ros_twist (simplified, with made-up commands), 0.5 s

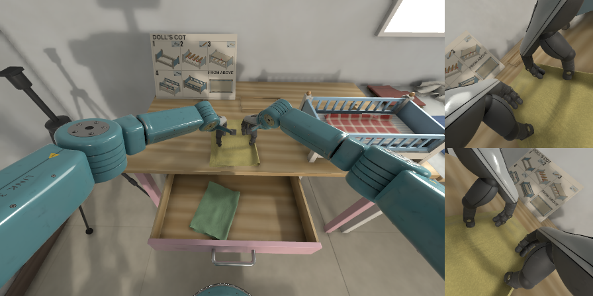R 677 -106 798, -1 5 -100, 95 30 1, 46, tips 15 16 124, 21 77 125, 4 78 125. L 671 4 799, 1 -6 -100, -98 21 -2, 46, tips 15 -16 125, 21 -78 125, 4 -77 125. Base. Head 0 49. Camera 165 0 1313, 66 0 -75, 0 -100 0

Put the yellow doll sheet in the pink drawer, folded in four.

right_twist: {linear: {x: 0.000, y: -0.001, z: -0.009}, angular: {x: 0.00, y: 0.00, z: 0.00}}
right_gripper: {position: 0.045}
right_thumb: {thumb_x: 0.000, thumb_y: 0.005, thumb_z: 0.000}
right_index: {index_x: 0.000, index_y: -0.004, index_z: 0.000}
right_middle: {middle_x: 0.000, middle_y: -0.004, middle_z: 0.000}
left_twist: {linear: {x: 0.000, y: 0.000, z: -0.008}, angular: {x: 0.00, y: 0.00, z: 0.00}}
left_gripper: {position: 0.045}
left_thumb: {thumb_x: 0.000, thumb_y: -0.006, thumb_z: 0.000}
left_index: {index_x: 0.000, index_y: 0.004, index_z: 0.000}
left_middle: {middle_x: 0.000, middle_y: 0.004, middle_z: 0.000}
cmd_vel: {linear: {x: 0.000, y: 0.000}, angular: {z: 0.000}}
head: {pan: 0.00, tilt: 0.00}
